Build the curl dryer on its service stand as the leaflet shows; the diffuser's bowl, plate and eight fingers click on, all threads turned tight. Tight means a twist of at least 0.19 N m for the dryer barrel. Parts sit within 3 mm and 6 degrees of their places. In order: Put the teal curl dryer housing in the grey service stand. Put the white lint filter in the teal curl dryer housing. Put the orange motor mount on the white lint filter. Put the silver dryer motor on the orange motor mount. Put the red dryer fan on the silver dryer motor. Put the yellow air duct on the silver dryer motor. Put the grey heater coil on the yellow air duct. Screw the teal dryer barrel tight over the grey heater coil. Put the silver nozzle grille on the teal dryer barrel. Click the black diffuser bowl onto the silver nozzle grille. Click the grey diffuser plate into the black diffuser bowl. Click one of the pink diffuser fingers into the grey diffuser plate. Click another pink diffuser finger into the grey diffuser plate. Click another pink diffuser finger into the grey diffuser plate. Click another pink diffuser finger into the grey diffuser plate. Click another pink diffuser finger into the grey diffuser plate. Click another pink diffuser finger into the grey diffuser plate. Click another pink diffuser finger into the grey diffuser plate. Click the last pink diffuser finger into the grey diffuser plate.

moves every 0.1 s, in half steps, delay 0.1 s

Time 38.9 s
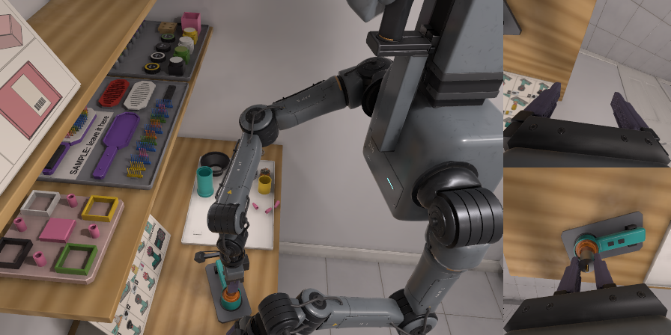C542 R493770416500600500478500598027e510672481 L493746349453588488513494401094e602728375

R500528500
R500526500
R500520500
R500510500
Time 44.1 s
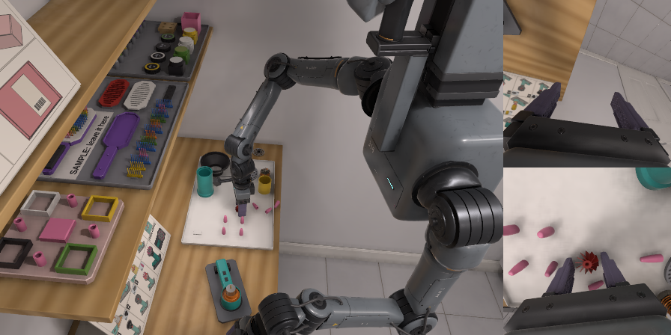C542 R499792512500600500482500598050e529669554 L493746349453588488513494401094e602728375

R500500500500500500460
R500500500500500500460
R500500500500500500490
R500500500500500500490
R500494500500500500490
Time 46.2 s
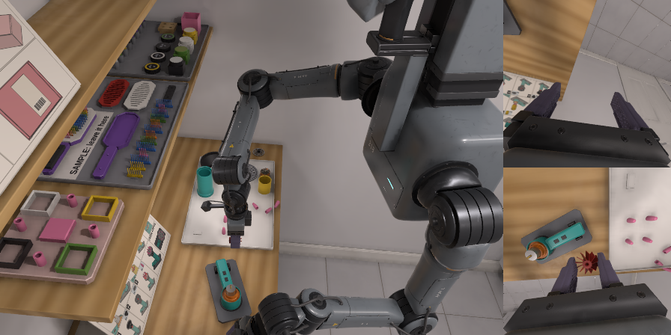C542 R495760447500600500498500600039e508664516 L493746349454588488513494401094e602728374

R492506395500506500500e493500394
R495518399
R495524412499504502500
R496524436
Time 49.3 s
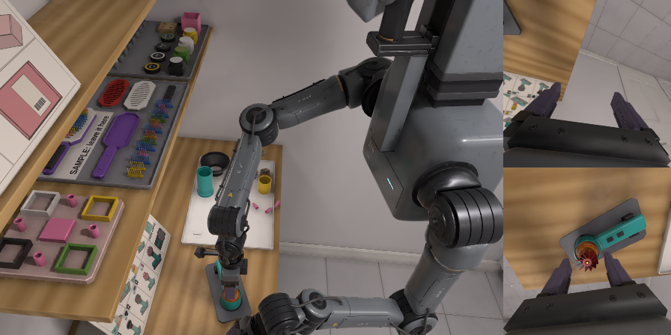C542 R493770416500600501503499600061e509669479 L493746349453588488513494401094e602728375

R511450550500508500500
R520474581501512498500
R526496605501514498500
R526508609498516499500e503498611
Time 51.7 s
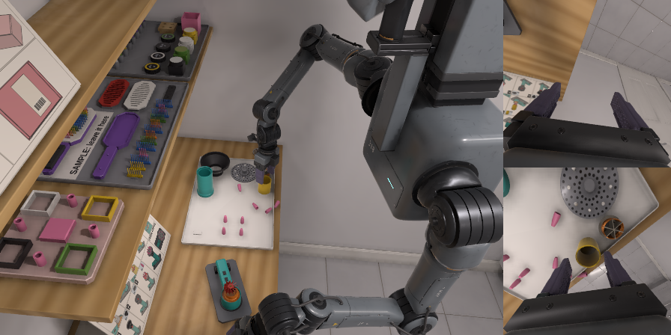C542 R522776538500600500562500579061e559654577 L493746349453588489513494401094e602727375

hold
hold
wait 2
R500510500502502501500
R500522500
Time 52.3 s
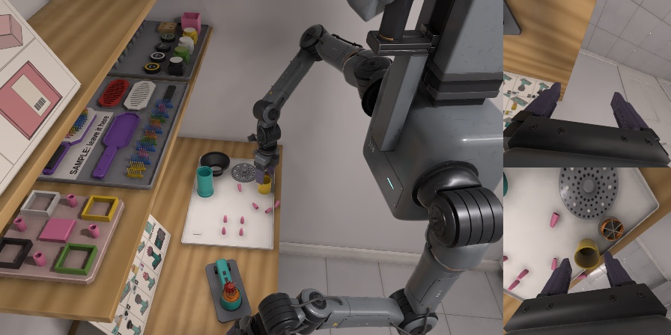C542 R522776539500600500562500579061e559654577 L493746349454588488513494401094e602727375

R500532500
R502534501
R500530500e482510491
R500524500e486508493
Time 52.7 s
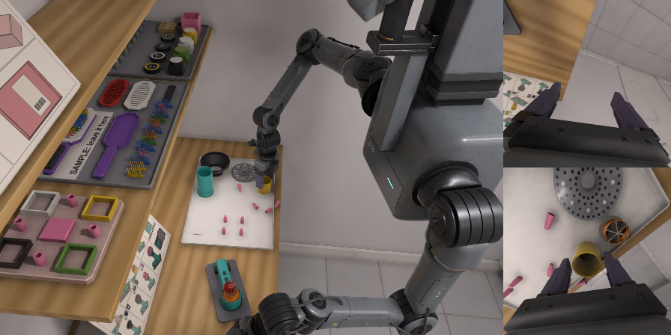C542 R522783539500600501562499578061e556657576 L493746349454588488513494401094e602727375

Re493504496
hold
R500500500
hold
hold
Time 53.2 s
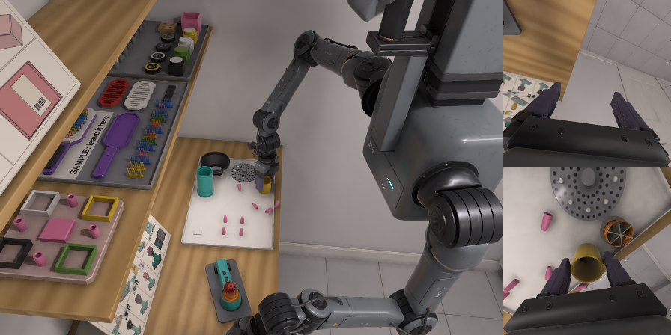C542 R522786539500600500562500578061e554658575 L493746349453588488513494401094e602728375

hold
R500500500500500500460
R500500500500500500460
R500500500500500500460
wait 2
R500500500500500500460
R500500500500500500490
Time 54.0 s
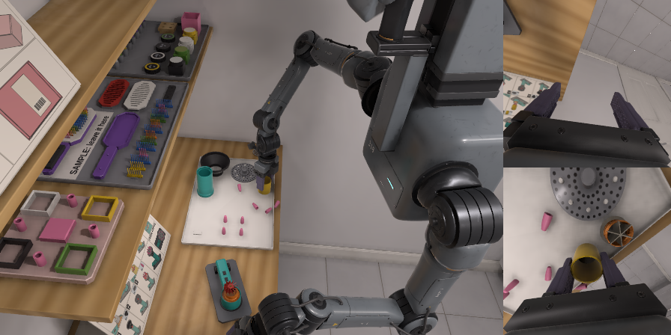C542 R522786539500600500562500578049e554658575 L493746349453588488513494401094e602728375

R500500500500500500490
R500494500500500500490
R498482499
R495470484
R490462457
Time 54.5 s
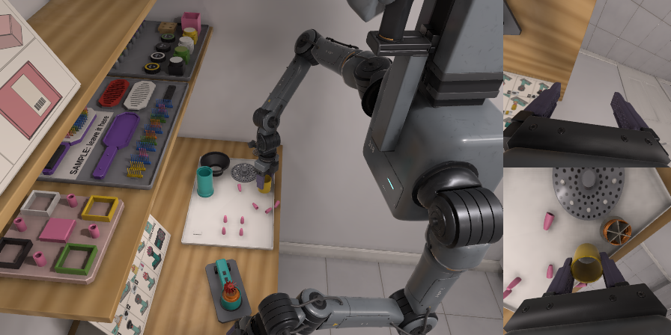C542 R522783538500600501562500578049e555658575 L493746349454588488513494401094e602728375

R484460429
R477464408
R477468399
R476470396e427510454
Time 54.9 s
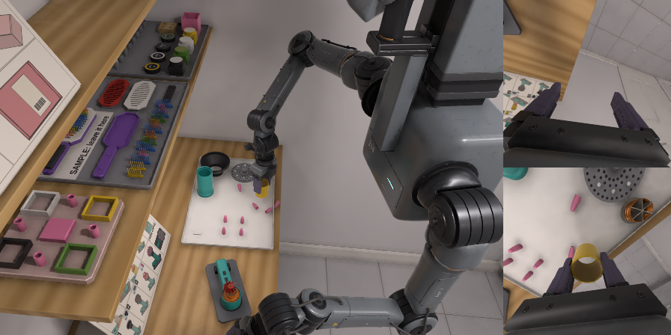C542 R518775521500600500562500578049e549658572 L493746349453588488513494401094e602728375

R475470398
R473468397
R476468396
R476470396
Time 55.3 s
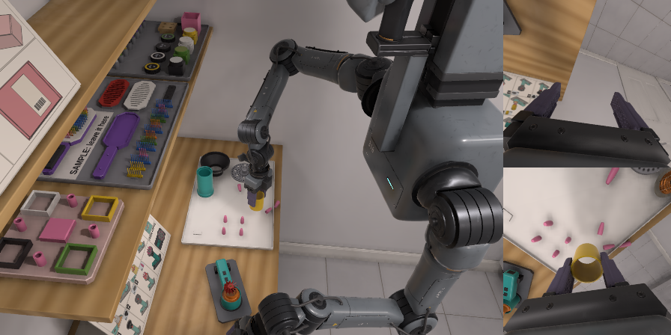C542 R512768499500600500562500578049e533661561 L493746349454588488513494401094e602728374

R476470396
R475470398e437498417
R475468398
R476468396500502500500e444484407
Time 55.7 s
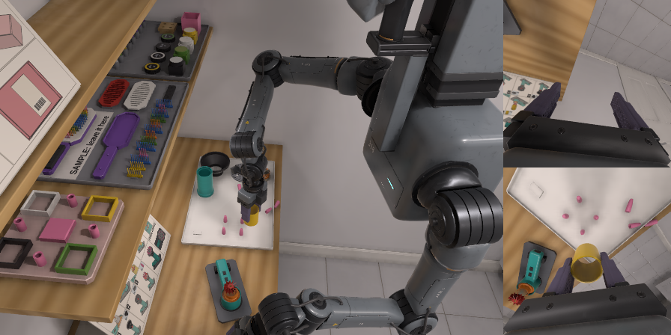C542 R507761476500600501562500578049e519662544 L493746349453588488513494401094e602728374

R476470396e448474402
R475470398e455468397
R476476396e464468397
R475486394e475482398
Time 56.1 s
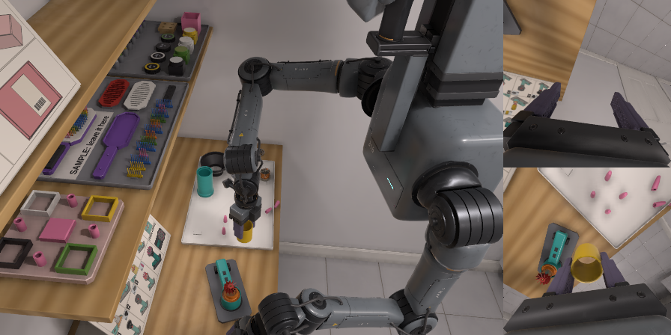C542 R502754453500600501563500578049e508657522 L493746349453588488513494401094e602728374

R475498394e486500399
R474510395e495510394
R478518402
R480524414
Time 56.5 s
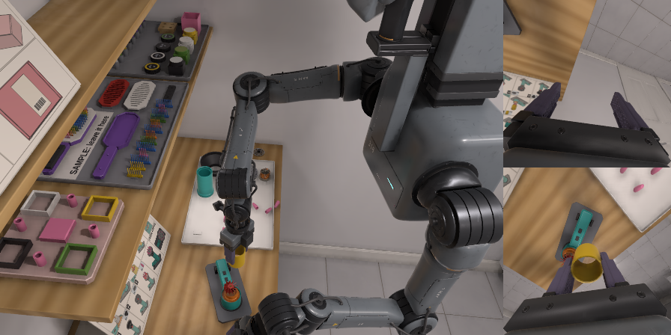C542 R496755429500600501563499578049e504656498 L493746349453588488513494401094e602728374

R484524434
R490518457
R495510479
R496504494
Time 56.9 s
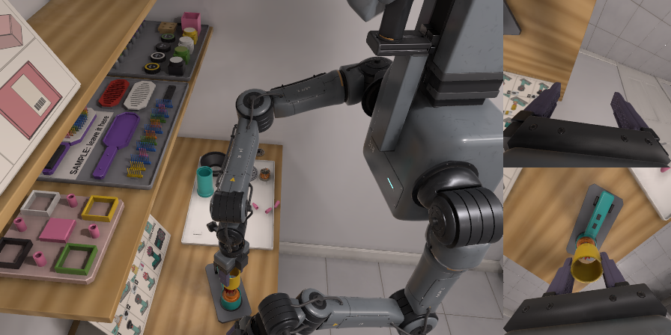C542 R493759417500600501563499578049e506660482 L493746349454588488513494401094e602727375

hold
hold
hold
hold
R503508499
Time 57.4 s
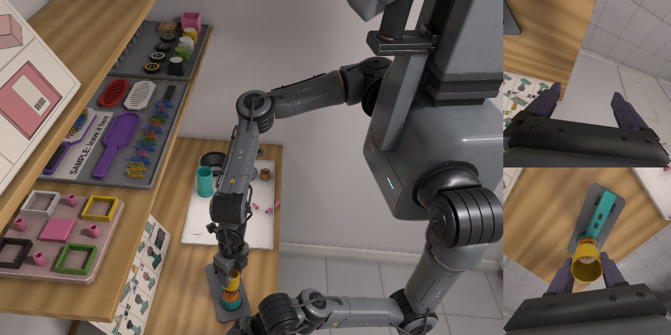C542 R493760416500600500563500578049e506660481 L493746349453588488513494401094e602727375

R503518499
R503526499
R500532500
R498534499
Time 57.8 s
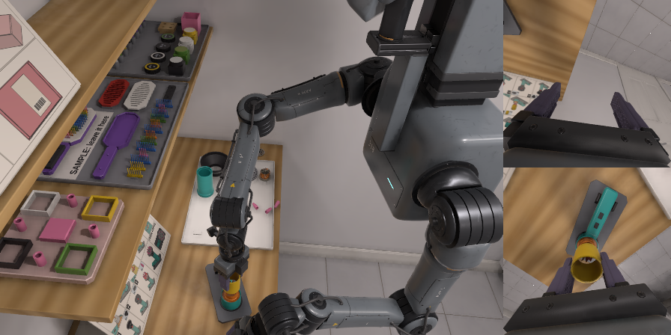C542 R493764416500600501563500578049e507662480 L493746349454588488513494401094e602727375

R500534500
R500532500
R500532500
R500526500
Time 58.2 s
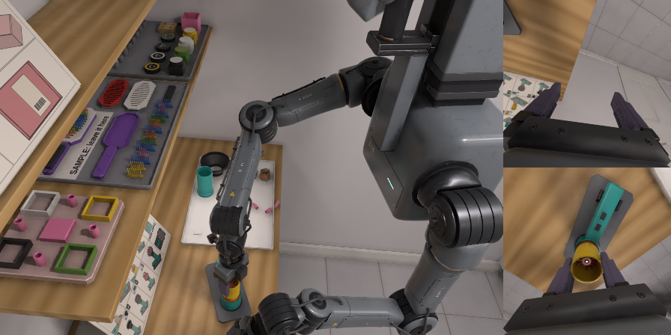C542 R493772416500600501563500578049e509667478 L493746349454588488513494401094e602727375

R499520502
R499512502
R500504500
hold
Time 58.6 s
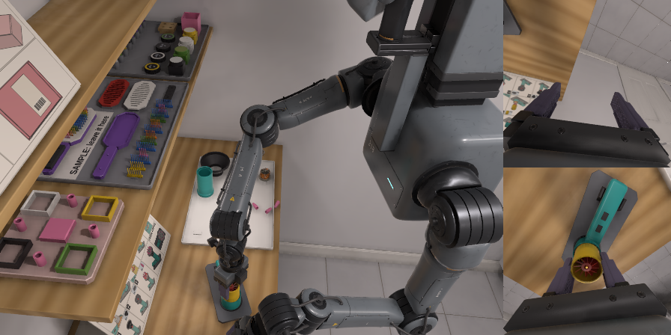C542 R493775416500600501563500578049e510669477 L493746349453588488513494401094e602727375

hold
R500502500500500500512
hold
hold
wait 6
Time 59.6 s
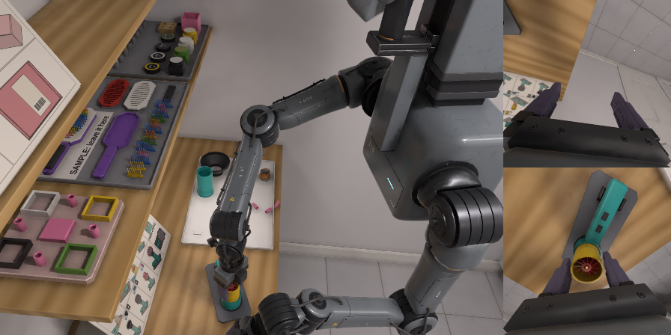C542 R493775416500600501563499578061e510669477 L493746349454588488513494401094e602727375

hold
R500492500
R500482500
R500464500
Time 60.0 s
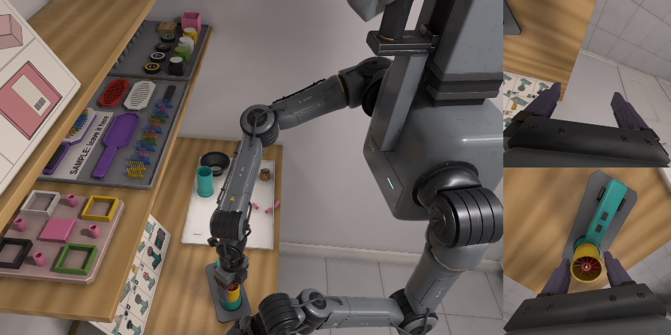C542 R493774416500600501563500578061e510669477 L493746349454588488513494401094e602727375

R499446502
R504440520e481460533
R512448553500496500500e478460565
R518470585500494500500
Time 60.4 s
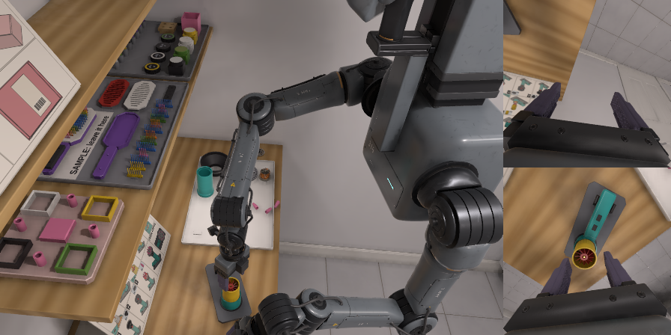C542 R494763419500600500563500578061e507663482 L493746349453588488513494401094e602728375

R521494600501494498500
R523510606501494498500
R524514608500492500500
R523516610500492500500
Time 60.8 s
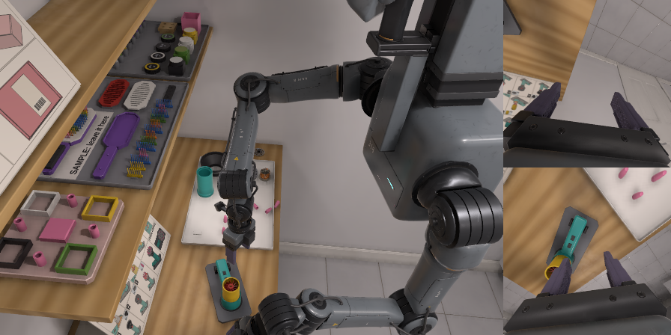C542 R498762441499600500559500581061e505659503 L493746349453588489513494401094e602728375

R523516610501494498500e519492597
R522514607501494498500e524488595
R522512607500492500500e532488597
R524514608500492500500
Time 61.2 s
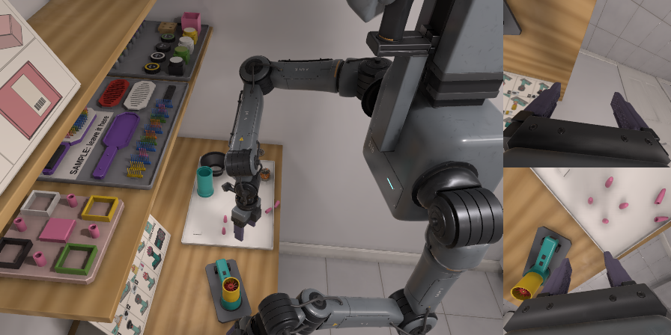C542 R503765466500600501554500584061e509658525 L493746349453588489513494401094e602728375

R524514608500494500500
R524516608500494500500
R523514610500492500500
R523514610501492498500e563482581
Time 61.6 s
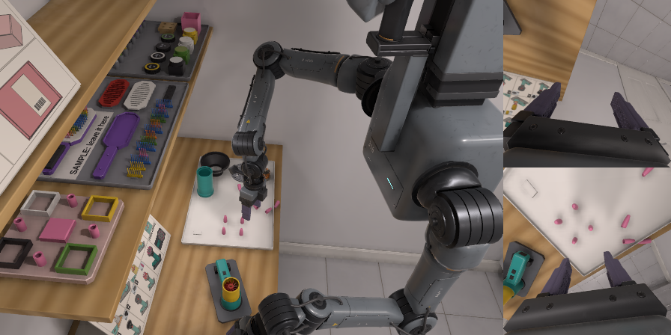C542 R509768490499600500550500587061e519656547 L493746349453588489513494401094e602728375

R522514607500494500500
R523514606498494499500e581494574
R524514608500492500500e589500569
R523514610500492500500
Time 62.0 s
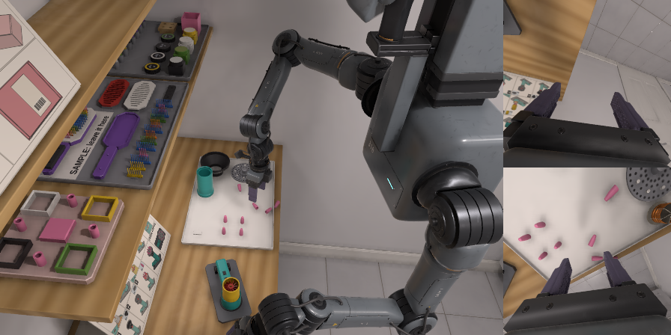C542 R514771514500600500545500589061e535654564 L493746349454588489513494401094e602728375

R521512609500494500500
R522514607500494500500
R524516608500494500500
R522520603500494500500
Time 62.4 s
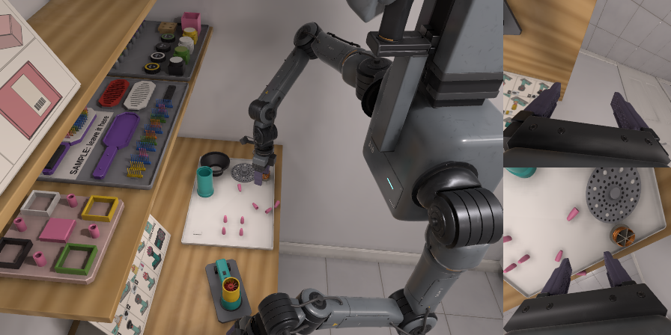C542 R519774538500600500540500592061e554652575 L493746349453588489513494401094e602728375

R518524589500494500500
R512526564500494500500
R509526536
R504518515
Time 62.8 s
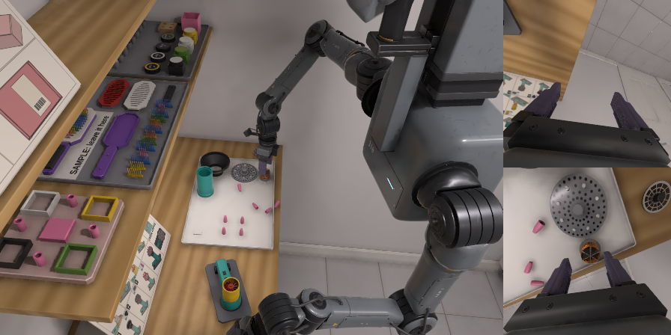C542 R523779556500600500536500593061e563651579 L493746349453588489513494401094e602728375

R500508504
hold
hold
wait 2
R499508497500500500491
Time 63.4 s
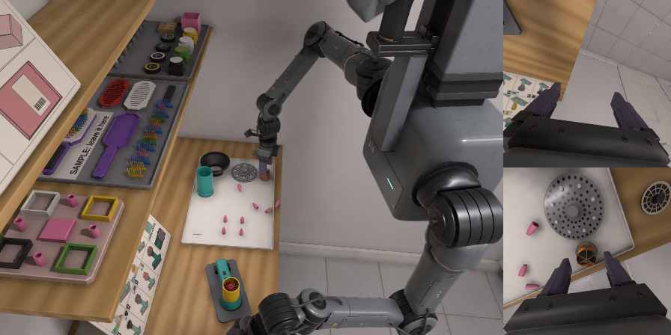C542 R523781557500600500536500593061e563652579 L493746349454588488513494401094e602728375

R499518497
R501526498
R500532500502500501500e490522493
R500528500e492520494
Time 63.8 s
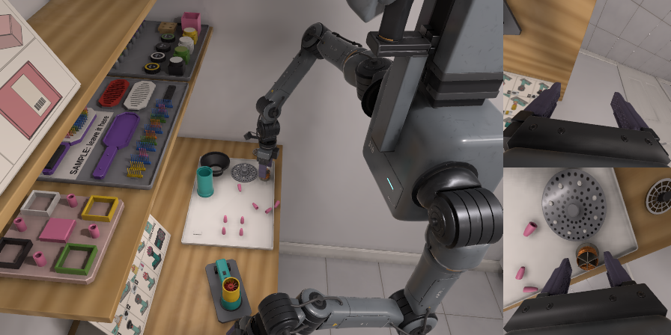C542 R523785556500600500536500593061e560654578 L493746349454588488513494401094e602728375

R503522499
hold
R499502502
hold
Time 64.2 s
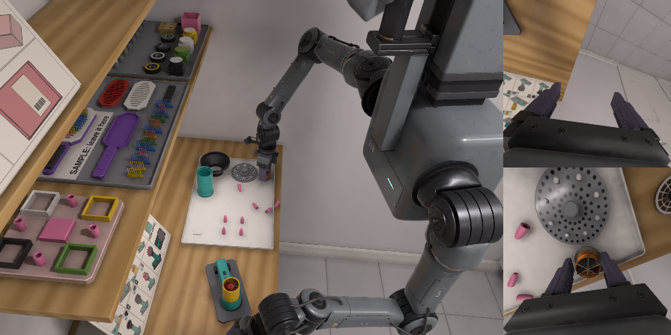C542 R523789556500600500536500593052e558657577 L493746349454588488513494401094e602727375

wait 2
R500500500500500500460
R500500500500500500460
R500500500500500500460
hold
R500500500500500500460
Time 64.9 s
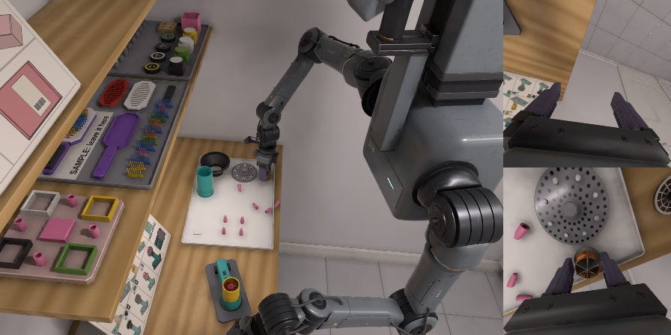C542 R523789556500600500536500593045e558657577 L493746349453588488513494401094e602727375

R500500500500500500490
R498492499500500500490
R499480497500500500490
R496470482
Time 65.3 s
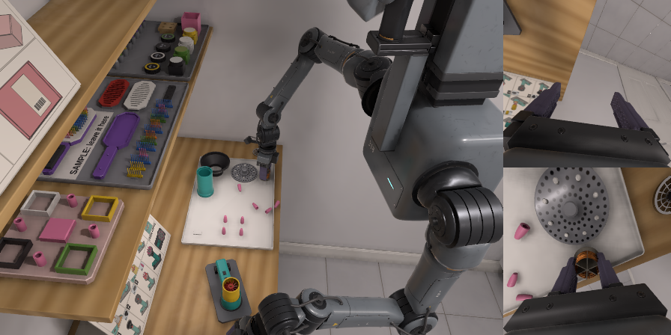C542 R523789556500600500536500593038e559656577 L493746349453588488513494401094e602727375

R490462453500498500500
R485462423500494500500
R479466404500492500500
R477470394498492499500
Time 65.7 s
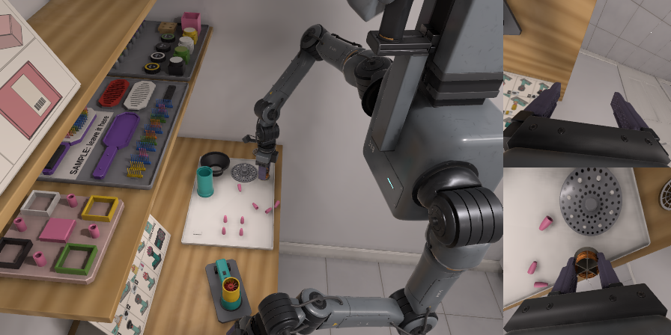C542 R521781546499600500534500594038e559654577 L493746349453588488513494401094e602727375

R476470392498492499500e438506471
R478470393501492498500e430506465
R477470394501492498500
R478472393500492500500
